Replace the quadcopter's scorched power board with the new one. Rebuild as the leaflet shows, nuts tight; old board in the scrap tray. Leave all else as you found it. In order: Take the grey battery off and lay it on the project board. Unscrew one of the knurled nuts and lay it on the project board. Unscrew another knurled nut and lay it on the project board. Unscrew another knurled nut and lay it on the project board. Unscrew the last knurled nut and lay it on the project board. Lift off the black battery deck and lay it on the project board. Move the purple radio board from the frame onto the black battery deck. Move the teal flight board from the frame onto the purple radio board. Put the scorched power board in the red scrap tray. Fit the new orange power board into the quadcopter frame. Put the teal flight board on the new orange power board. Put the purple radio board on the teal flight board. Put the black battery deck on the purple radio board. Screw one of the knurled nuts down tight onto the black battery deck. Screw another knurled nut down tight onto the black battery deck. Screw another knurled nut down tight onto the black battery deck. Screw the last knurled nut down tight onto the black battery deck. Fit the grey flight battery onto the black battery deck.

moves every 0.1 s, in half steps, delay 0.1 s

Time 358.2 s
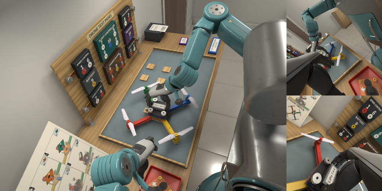C549 R501670379500600500406500535060t515508625i523584626m507583625e561602431 L490649306500600500461500408096t515512623i521396625m504394625e490608216

hold
R500496500
hold
hold
hold
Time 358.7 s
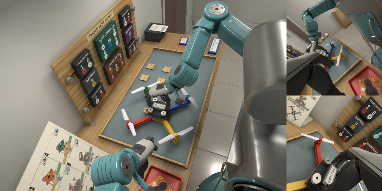C549 R501669379500600500406500535061t515508625i523584626m507584625e561602431 L490649306500600500461500408096t515512623i521396625m504394625e490608216

Rt500501500m500499500
Rt500501500m500501500
Rt500499500i500501500
Rt500498500i500502500m500502500
Rt500497500i500503500m500503500
Rt500497500i500504500m500503500
Rm500504500
hold
R500490500t500495500i500506500m500507500
R500472500t500489500i500511500m500511500
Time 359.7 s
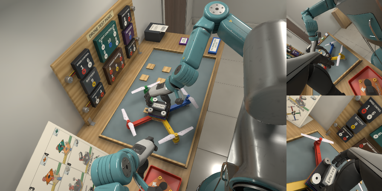C549 R501669379500600500406500535068t515505625i523588626m507588625e561602431 L490649306500600500461500408096t515512623i521396625m504394625e490608216

R505450504t500485499i500513500m500516500
R515434507t500487498i500510499m500513500e529464506
R533432517i500507498e548460511
R555438528500502500500
R559454529
